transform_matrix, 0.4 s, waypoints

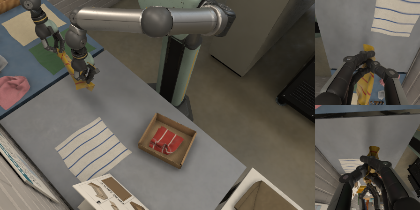R 507 -303 278, 2 35 -93, -100 5 -1, 0, tips 0 -3 145, 23 -8 143, 0 13 149, -23 -3 143. L 522 -106 264, 0 1 -100, 100 -9 0, 0, tips 0 5 143, 23 8 143, 0 -11 148, -23 4 143. Base. Camera 903 499 1202, -44 -26 -86, -62 78 8
right matrix: -0.042 -0.999 0.023 0.507 -0.934 0.048 0.355 -0.303 -0.356 -0.007 -0.935 0.278; gripper: 0.000; thumb: 0.000 -0.003 0.145; index: 0.023 -0.008 0.143; middle: 0.000 0.013 0.149; ring: -0.023 -0.003 0.143
left matrix: 0.090 0.996 0.004 0.522 0.996 -0.090 0.007 -0.106 0.008 0.003 -1.000 0.264; gripper: 0.000; thumb: 0.000 0.005 0.143; index: 0.023 0.008 0.143; middle: 0.000 -0.011 0.148; ring: -0.023 0.004 0.143
base: 0.000 0.000 0.000

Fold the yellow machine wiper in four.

right matrix: -0.048 -0.999 0.020 0.509 -0.976 0.051 0.210 -0.300 -0.211 -0.009 -0.977 0.286; thumb: 0.000 0.013 0.136; index: 0.023 -0.009 0.143; middle: 0.000 -0.003 0.142; ring: -0.023 -0.004 0.143
left matrix: 0.062 0.998 0.002 0.524 0.998 -0.062 0.008 -0.109 0.008 0.002 -1.000 0.238; thumb: 0.000 -0.005 0.137; middle: 0.000 0.003 0.142
